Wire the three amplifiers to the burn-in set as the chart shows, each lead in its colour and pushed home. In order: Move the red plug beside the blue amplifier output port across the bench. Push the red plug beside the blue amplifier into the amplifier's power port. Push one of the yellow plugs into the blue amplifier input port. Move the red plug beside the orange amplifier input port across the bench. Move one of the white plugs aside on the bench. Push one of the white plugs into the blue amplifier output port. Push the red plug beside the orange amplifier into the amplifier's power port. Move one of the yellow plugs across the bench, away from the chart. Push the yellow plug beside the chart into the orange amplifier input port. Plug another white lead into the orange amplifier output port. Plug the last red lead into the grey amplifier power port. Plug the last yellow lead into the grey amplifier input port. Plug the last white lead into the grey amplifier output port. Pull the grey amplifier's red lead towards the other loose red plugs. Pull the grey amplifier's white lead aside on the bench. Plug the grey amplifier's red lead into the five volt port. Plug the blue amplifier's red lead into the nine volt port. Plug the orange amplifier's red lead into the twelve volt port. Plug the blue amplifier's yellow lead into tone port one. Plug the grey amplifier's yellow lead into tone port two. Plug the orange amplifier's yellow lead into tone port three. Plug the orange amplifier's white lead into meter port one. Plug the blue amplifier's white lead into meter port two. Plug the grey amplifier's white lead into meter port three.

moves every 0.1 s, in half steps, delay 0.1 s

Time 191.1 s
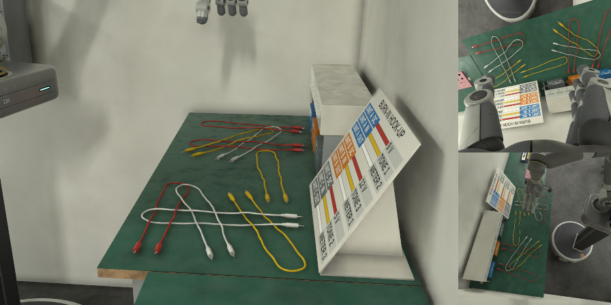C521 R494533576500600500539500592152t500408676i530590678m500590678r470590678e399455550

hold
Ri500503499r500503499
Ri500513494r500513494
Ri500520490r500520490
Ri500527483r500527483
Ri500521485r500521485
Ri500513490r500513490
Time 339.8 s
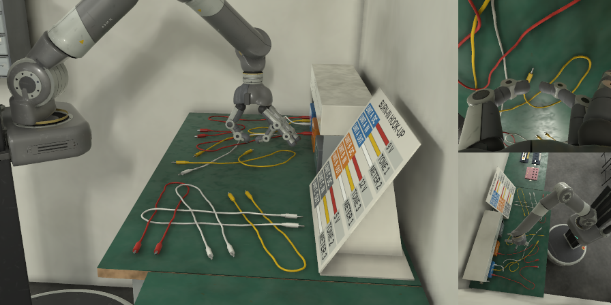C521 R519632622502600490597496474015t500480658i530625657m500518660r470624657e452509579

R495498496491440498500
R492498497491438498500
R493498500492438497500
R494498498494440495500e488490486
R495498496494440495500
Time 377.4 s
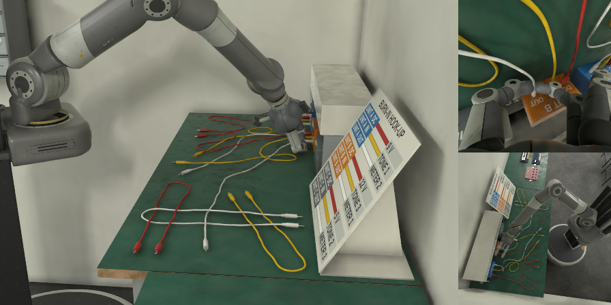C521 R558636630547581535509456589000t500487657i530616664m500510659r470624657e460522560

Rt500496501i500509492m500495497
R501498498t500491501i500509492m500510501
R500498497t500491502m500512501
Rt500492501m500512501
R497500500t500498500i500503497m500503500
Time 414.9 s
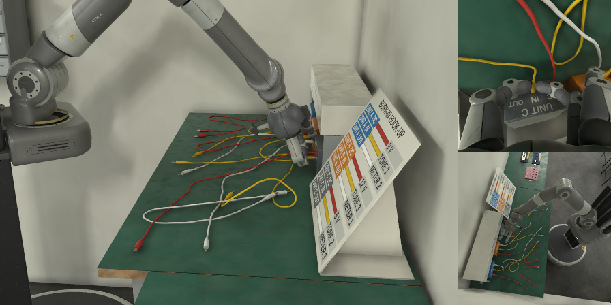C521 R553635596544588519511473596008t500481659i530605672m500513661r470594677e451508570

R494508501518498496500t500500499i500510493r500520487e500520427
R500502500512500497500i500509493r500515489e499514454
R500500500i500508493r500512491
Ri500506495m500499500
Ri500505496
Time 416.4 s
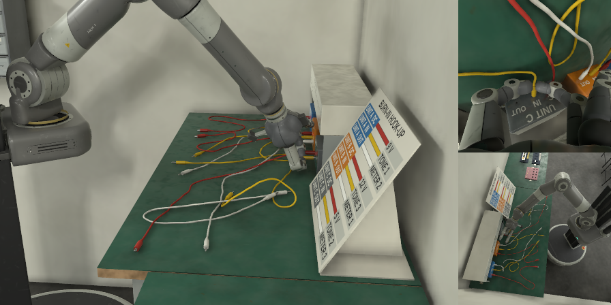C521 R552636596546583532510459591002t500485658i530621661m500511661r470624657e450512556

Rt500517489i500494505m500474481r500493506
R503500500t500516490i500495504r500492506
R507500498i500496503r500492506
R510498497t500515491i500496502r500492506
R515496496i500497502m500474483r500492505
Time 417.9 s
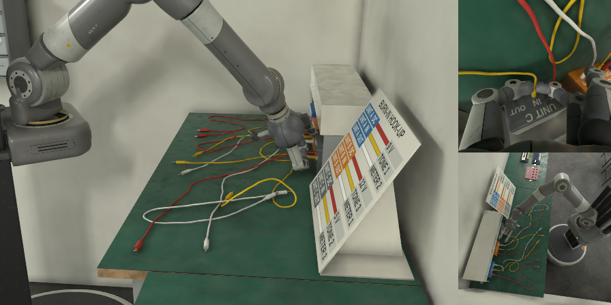C521 R554636596546583532510460591000t500487656i530601674m500510660r470596676e451513556

Ri500497501r500498500
hold
Rm500475483
R501498498t500509494i500507496m500482488r500508496
Rt500500499i500517490m500496496r500520489
Rt500493501i500521486m500507500r500524486
R498498499t500493501i500516489m500509500r500520487
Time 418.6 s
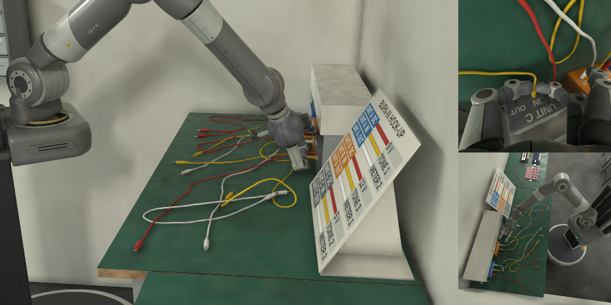C521 R554636596546583532510460591002t500486657i530608669m500511660r470607669e451512556

R490492497t500493502i500512491m500508501r500513490
R477486498t500497501i500507494m500504501
R462484494i500504496m500501500
R454484485496496502500i500502498
R460486457490486507500m500499500
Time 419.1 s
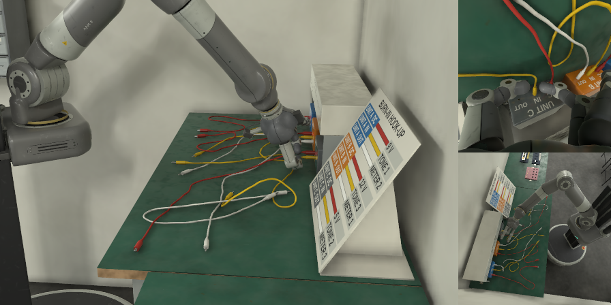C521 R548634595546583532510460591016t500479658i530624657m500519660r470624658e447509555

R471490428482476511500
R477494408477470510500
R477500400476468512500
R476502399473468512500
R476504402473470510500
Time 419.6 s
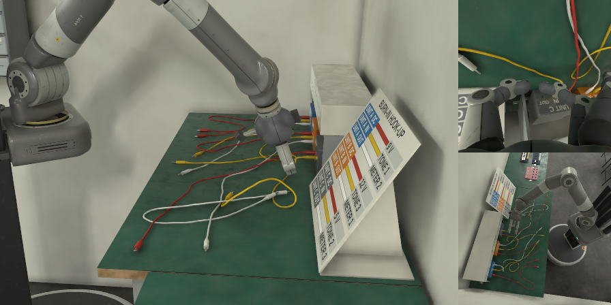C521 R539632573532592524488478597016t500479658i530625656m500518660r470624658e442505552

R478502416477474508500
R481502428481480506500
R487504445482484504500
R490502457486488502500
R495500474492494501500
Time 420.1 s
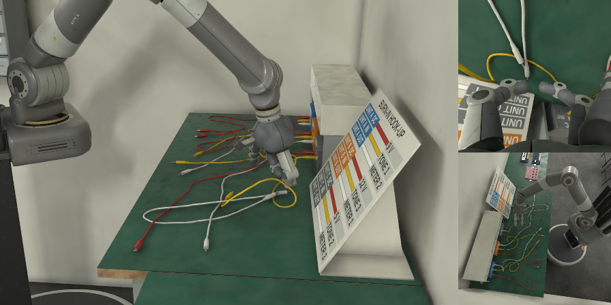C521 R534633552523597512468496595016t500479658i530625657m500518660r470624658e441505550

R496500485496498502500
hold
R498500499
hold
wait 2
R500506500500498500500
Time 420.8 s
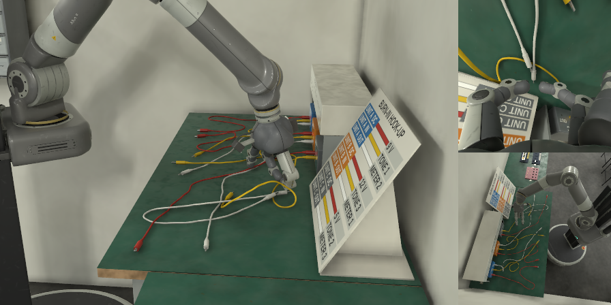C521 R533633549522597510466498594016t500479658i530625657m500518660r470624658e440505550

R500514500
R501522498500498500500
R498526499
R498524499
R500518500t500501500
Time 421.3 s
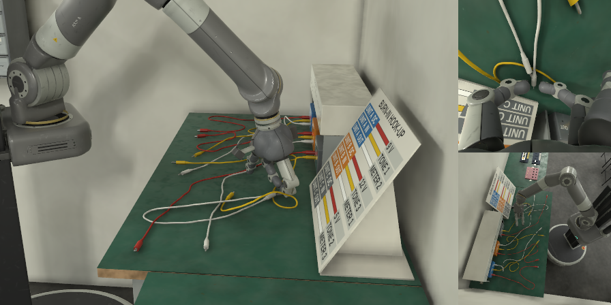C521 R533638549522597510465498594015t500479658i530625657m500518660r470624658e442507549

R500512500
R500508500
R500504500
Ri500499501
hold
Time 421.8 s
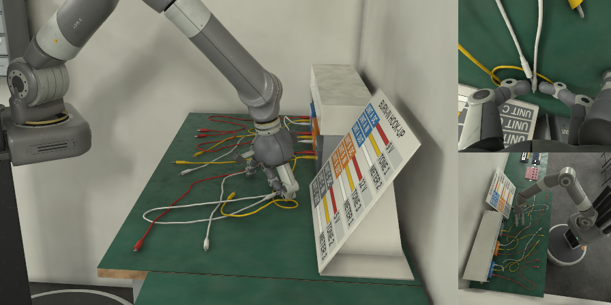C521 R533640549522597510465498594014t500480658i530625656m500518660r470624658e444508548

Ri500498502
hold
Rt500499500i500499501
Rt500503500m500496500
Rt500504500i500500501m500495500
Rm500495500
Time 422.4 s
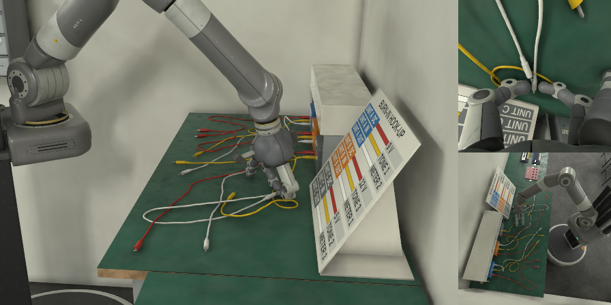C521 R533640549522597510465498594012t500481657i530625657m500516660r470624658e444508548

Rt500504500m500495500
Rm500495500
Rt500499500m500499500
Rt500502499i500499501m500495497r500499501
R498500499i500498502m500494497r500498502
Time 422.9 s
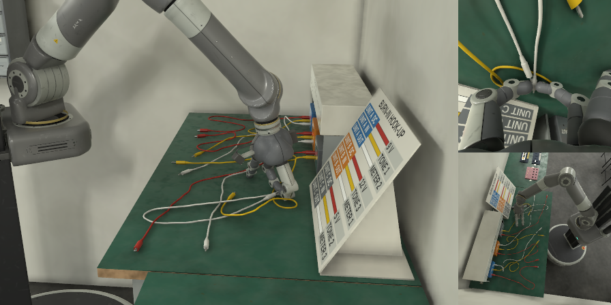C521 R533640549522597511465498594004t500484658i530624657m500512660r470624658e444508548

R497494498i500497502r500497502
R492488497t500503499i500497503
R488484496498498499500t500504498i500497502m500495497r500498502
R488480496i500494505m500494497r500494505
R491480496t500505498i500493505m500493497r500492506
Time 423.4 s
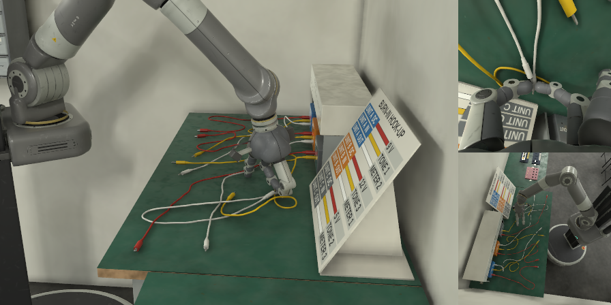C521 R531638548522597510464498593003t500484658i530620661m500510660r470621660e442506548

R494484498i500492506m500492496r500494504
R496486499t500506497i500492505m500491495r500494504
Rt500507496i500492505m500490494r500492505
Ri500492505m500489494r500492505
Ri500492505r500492505
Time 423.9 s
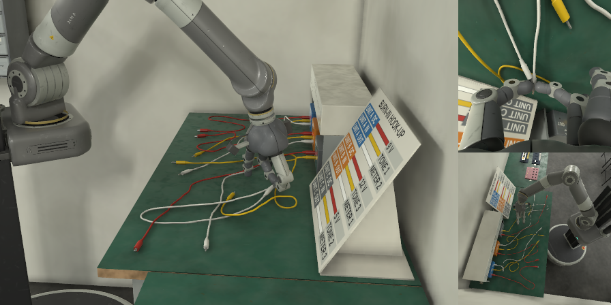C521 R530634548522597510464499593002t500485658i530608669m500510660r470608669e439504548

Rt500508496i500492504m500488493r500492504
hold
Rt500508495i500494503m500487492r500494503
Ri500509495r500508496
Ri500515491r500515491
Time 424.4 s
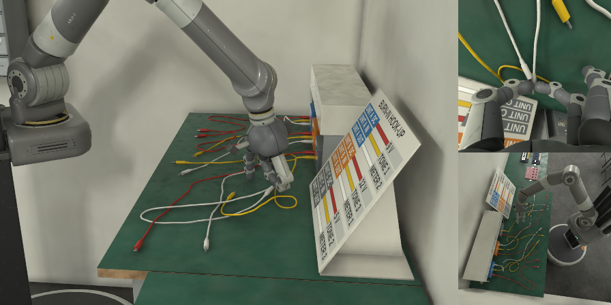C521 R530634548522597510464498593002t500485658i530598675m500510660r470599674e439504548

Ri500515491m500487493r500515490
Ri500515490r500515489
Ri500512490r500512491
Ri500510491
Rr500506495
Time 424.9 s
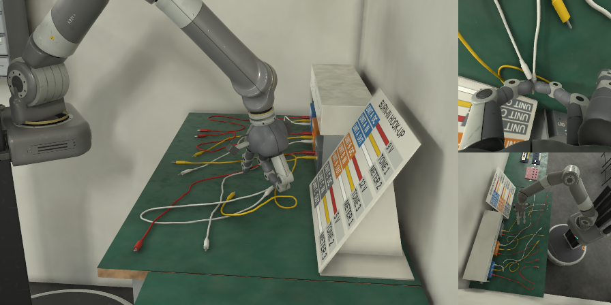C521 R530634548522597510464498593002t500485658i530621660m500510660r470621659e439504548

Ri500504497
hold
hold
R499488502
R495476504
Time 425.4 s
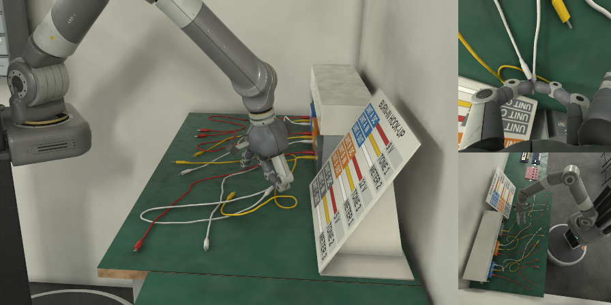C521 R530634548522597510464498593002t500485658i530626655m500510660r470626656e439504548

R491464506500498500500
R491454508
R489446512500496500500
R482444521500494500500
R469454544502492501500
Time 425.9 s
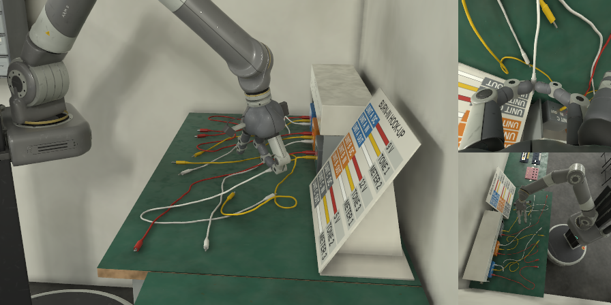C521 R527622550522597510462499592002t500485658i530626656m500510660r470626656e432498551

R461474566500490503500
R472514564499490502500
R486550555500492500500
R496568539502494501500
R501566528502494501500
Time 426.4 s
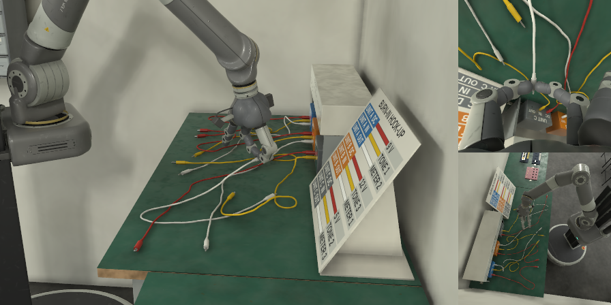C521 R520624566521597512454499589002t500485658i530626656m500510660r470626656e428494557

R502558521500496500500
R502550517
R501538508
R500528503
R500516500
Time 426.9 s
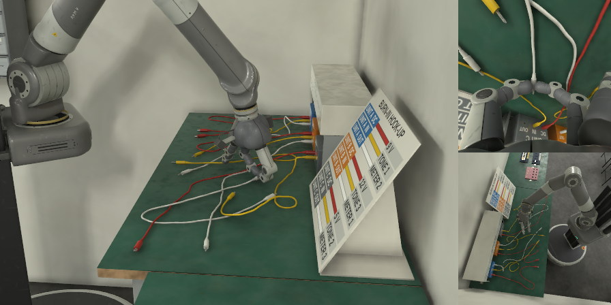C521 R521638570520597513452498588002t500485658i530626656m500510660r470626656e437500556

R500508500
hold
hold
hold
hold
